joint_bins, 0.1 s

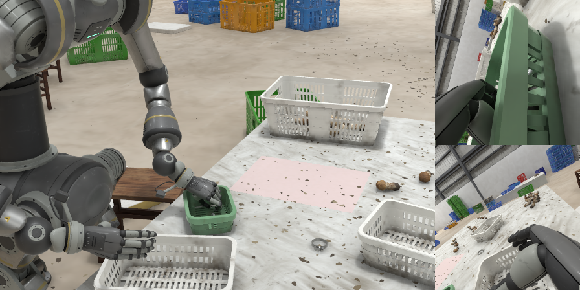R joints 9 51 -8 107 -11 24 117, 510 -227 207, 17 92 -35, 98 -19 -2, 81, tips 13 -10 103, 18 89 104, 3 90 105, -11 90 102, -24 88 86. L joints 42 42 -62 93 -56 -54 78, 511 229 14, 31 40 -86, -92 34 -18, 14, tips 14 -20 90, 14 -58 92, 5 -36 62, -8 -34 54, -18 -34 48. Torso joints 26. Camera 1031 -1053 791, -34 86 -38, 93 35 -3

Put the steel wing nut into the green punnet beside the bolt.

128 128 128 128 128 128 128 255 128 128 128 128 128 128 128 128 128 128 128 128 128 128 128 127 131 129 134 131 126 124 44 128 128 128 128 128 128 128 128 128 128 128 128 128 128 129 128
